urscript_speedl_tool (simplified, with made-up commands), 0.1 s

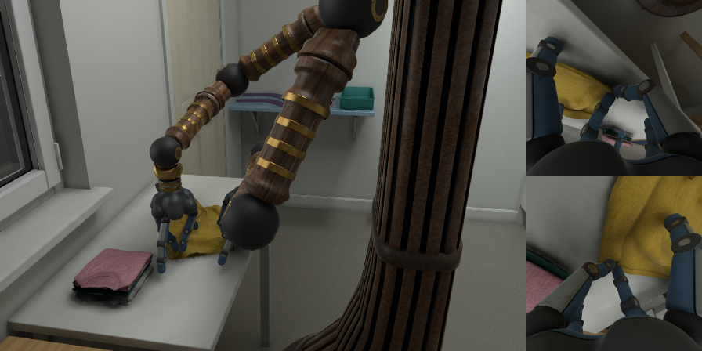R -244 684 1142, 5 100 1, 97 -5 -25, 0, tips 0 -10 182, 115 0 177, 0 7 183, -116 0 177. L -91 694 1171, -33 94 -5, 92 31 -23, 0, tips 0 11 174, 117 0 176, 2 -8 172, -116 0 177. Base. Camera 1521, 0 38 92, 100 1 0

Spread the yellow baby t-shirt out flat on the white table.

right: speedl(in_tool([0.006, 0.004, 0.001, 0.00, 0.00, 0.00]), a=5)
right: rq_move(255)
right: set_thumb([0.000, 0.000, 0.000])
right: set_index([0.000, 0.000, 0.000])
right: set_middle([0.000, 0.000, 0.000])
right: set_ring([0.000, 0.000, 0.000])
left: speedl(in_tool([0.000, 0.000, 0.000, 0.00, 0.00, 0.00]), a=5)
left: rq_move(255)
left: set_thumb([0.000, 0.000, 0.000])
left: set_index([0.000, 0.000, 0.000])
left: set_middle([0.000, 0.000, 0.000])
left: set_ring([0.000, 0.000, 0.000])
set_base([0.000, 0.000, 0.00])
